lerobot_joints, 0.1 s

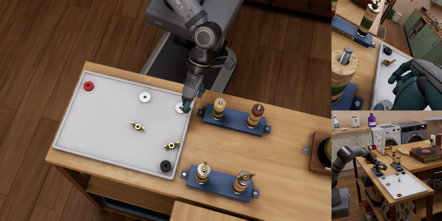R joints 33 38 84 114 -84 57 102, 463 231 61, 5 17 -98, 98 -18 1, 25, tips 13 13 91, 13 66 92, 5 37 62. Torso joints 473. Base. Camera 920 394 1107, -35 -20 -92, -45 89 -2
{"j1.pos": 33.5, "j2.pos": 38.2, "j3.pos": 84.0, "j4.pos": 114.3, "j5.pos": -84.4, "j6.pos": 57.1, "j7.pos": 102.0, "grip.pos": 32, "thumb_x.pos": 12.8, "thumb_y.pos": 13.2, "thumb_z.pos": 91.4, "index_x.pos": 13.2, "index_y.pos": 65.6, "index_z.pos": 92.2, "middle_x.pos": 5.2, "middle_y.pos": 36.8, "middle_z.pos": 61.6, "t1.pos": 473.1, "forward.pos": 0.0, "left.pos": 0.0, "turn_left.pos": 0.0}

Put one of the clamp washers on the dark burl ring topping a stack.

{"j1.pos": 30.1, "j2.pos": 37.8, "j3.pos": 78.3, "j4.pos": 114.5, "j5.pos": -86.3, "j6.pos": 59.9, "j7.pos": 103.4, "grip.pos": 33, "thumb_x.pos": 12.8, "thumb_y.pos": 11.0, "thumb_z.pos": 90.9, "index_x.pos": 12.8, "index_y.pos": 67.7, "index_z.pos": 91.6, "middle_x.pos": 5.2, "middle_y.pos": 36.8, "middle_z.pos": 62.5, "t1.pos": 473.1, "forward.pos": 0.0, "left.pos": -0.1, "turn_left.pos": 0.0}
